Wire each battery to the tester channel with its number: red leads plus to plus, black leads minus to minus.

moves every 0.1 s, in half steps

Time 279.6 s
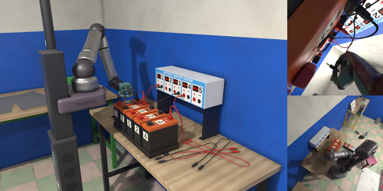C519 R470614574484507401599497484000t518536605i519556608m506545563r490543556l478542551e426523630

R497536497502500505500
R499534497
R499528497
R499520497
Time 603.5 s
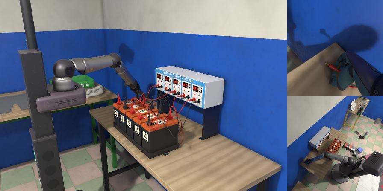C519 R489677715495600505567500574011t518528606i518565608m507544574r490540566l478539560e449569626

hold
Ri499501501
Rt500502500i500498500
Rt500505500i500495500
hold
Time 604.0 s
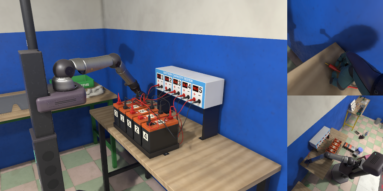C519 R489677715495600505567500574007t517531606i518562608m507544574r490540566l478539560e449570626

Ri500495500
Rt500502500i500495500
Rt500502500
Rt500497500i500495500
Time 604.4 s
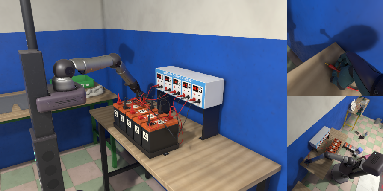C519 R489677715495600505567500574002t517533606i518558608m507544574r490540566l478539560e449570626

Rt501504497i501495497r500500499l500500499
Rt502515492i503487492m500500497r500500497l501500497
Rt503524485i504482486
R497500497i504482486m500500497r500500497l501501497
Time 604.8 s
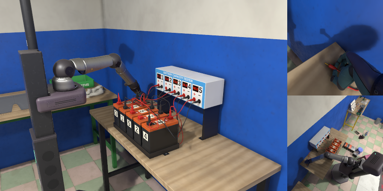C519 R489677715495600504567500574000t517536604i519556606m507544571r490540563l479539557e449570626

Rt503522487i504480486m500500497r500500497l501501497
Rt503518491i504483490m500500497
Rt502514493i503486492m500500497r500500497l500500498
Rt502516491i503484490m500500497l500500498
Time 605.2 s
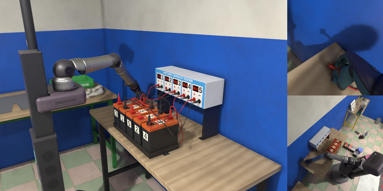C519 R489677715495600505567500574000t517536605i519556607m507544568r490540560l479540554e449569626

R499502497t503518489i504482488m500500497r500501497l500500498
Rt504520487i505480486m500500497l500501498
Rt504522486i505479484m500500497r499501498
Rr499501498l500501499
Rm500501498l500501499
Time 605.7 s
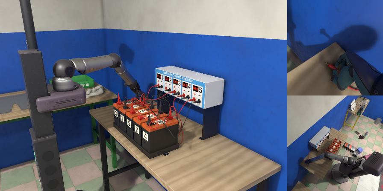C519 R489677715495600505567500574000t517537605i519556607m507544564r490541557l479541552e449570626

Rr500501499
Rt503520488i504481487
Rt501509495i502490495
R499500497t500499500i500500501m500499501
R497498497t500497500i499502500
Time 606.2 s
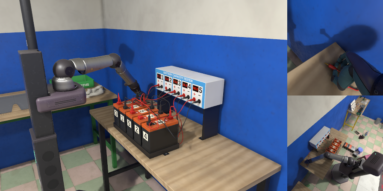C519 R489677715495600505567500574000t517536605i519556607m507545563r490542556l478542551e449570626

R497496497t500496502i499504500
R499484497t500492502i499509500m500499504r500499502l501498502
R499464497t500492502i499509500m500500506r500498506l500499503
R507442490t500495500i499506500m500500506l500498506
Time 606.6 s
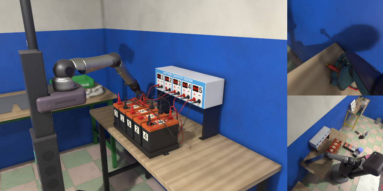C519 R489675715495600504567500574011t517528607i518564607m507543567r490541558l479540553e449568626

R517424481t501500499i500501500m499500506
R517424479t500502499m499500505r500500502l500500502
R513436484t500502500r500500502l501500502
R504456491m500500502r500500502
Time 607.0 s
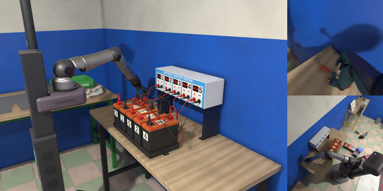C519 R491665713495600505567500574012t517528606i518566607m506543573r490540563l478540557e451558623

Rr500500502
Rr500500502l500500502
Rr500500502
hold
